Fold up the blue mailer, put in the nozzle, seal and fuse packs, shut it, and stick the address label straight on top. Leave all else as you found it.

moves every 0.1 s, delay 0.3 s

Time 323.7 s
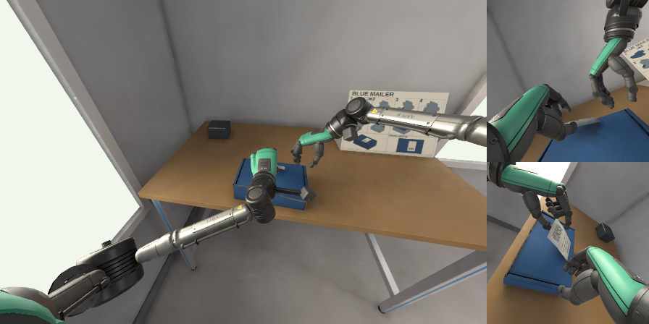C537 R554587365500600500412500547030t515524624i521569626m504569625r487570621l472572609e594526277 L522583360523565573502574433011t515472624i515435625m507457574r490460566l478461560e432592283

L500508500489500503500
L500507501489500503500t500501501e504495507
L500506501489500503500
L500505501488500503500
L500506501488500502500
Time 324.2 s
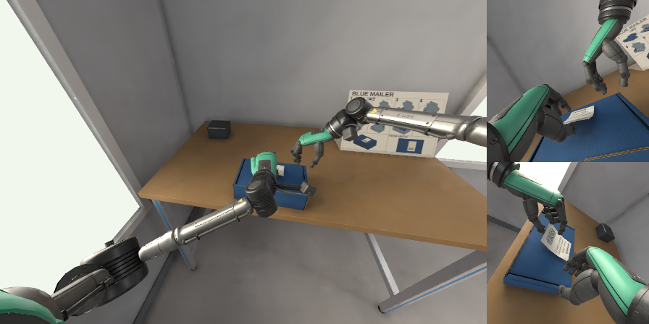C537 R554587365500600500412500547030t515524624i521569626m504569625r487570621l472572609e594526277 L522589359519579559500560420011t515472624i515435625m507457574r490460566l478461560e434592284

L500505501490500502500
hold
hold
Lt501499500
hold
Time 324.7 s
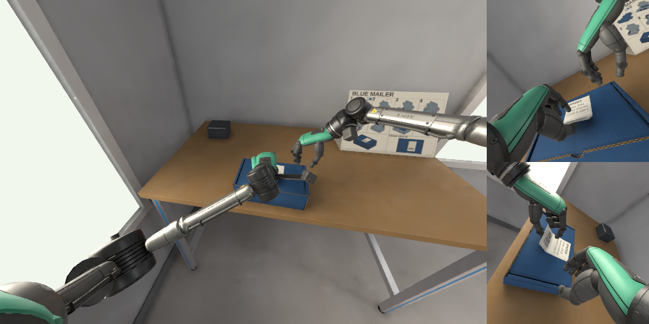C537 R554587365500600500412500547030t515524624i521569626m504569625r487570621l472572609e594526277 L521593359516589542498543410012t515473625i515435625m507457574r490460566l478461560e437589287

hold
hold
L499499499
hold
hold
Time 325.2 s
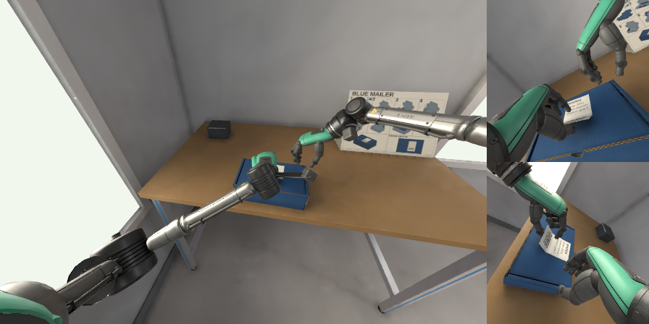C537 R554587365500600500412500547030t515524624i521569626m504569625r487570621l472572609e594526277 L521593359515590541497542409012t515472625i515435625m507457574r490460566l478461560e438589287

L500500500
R495500501
R483502504 L500500499500499500500t499500499
R472504507
R467504509 L500500498500498500500
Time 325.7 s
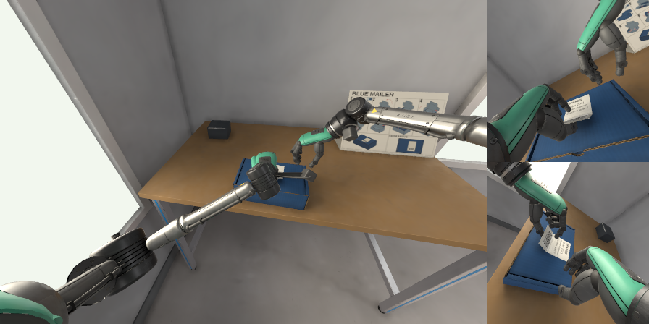C537 R554587365500600500412500547030t515524624i521569626m504569625r487570621l472572609e594526277 L521593359515590541497542409011t516472625i515435625m507457574r490460566l478461560e437589287

R467504509 L500500498500498500500
R468504509 L501500498500498500500
R468504508 L501499499500498500500t500500501
R468504508 L500499498500498500500
R473504507 L500499498500498500500
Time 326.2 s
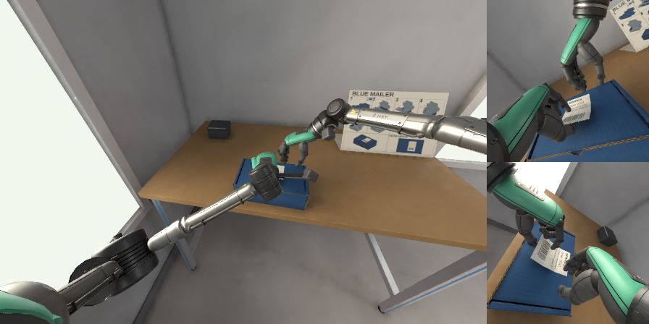C537 R542588369500600499411500547030t515524624i521569626m504569625r487570621l472572609e587527282 L521593358514590541500542409011t515472624i515435625m507457574r490460566l478461560e438590287

R484502504 Lt501500500
Lt501501500
hold
hold
L500500500
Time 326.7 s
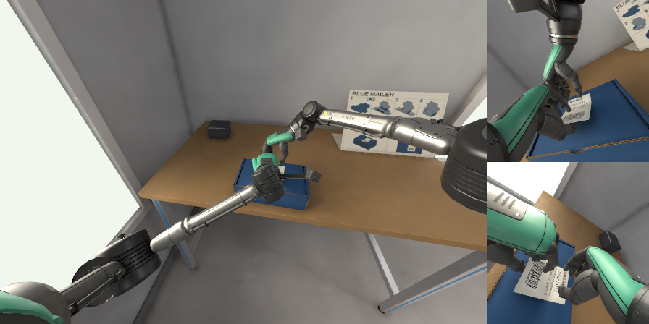C537 R528590373500600499412501547030t515524624i521569626m504569625r487570621l472572609e576530286 L521593357513590542502542409011t514472625i515435625m507457574r490460566l478461560e440590287

R500500500
hold
Lt501500500i500499500
R505501498 L500500499503500500500t500499500i500504500
R514502496 L500500497507501499500i500503500
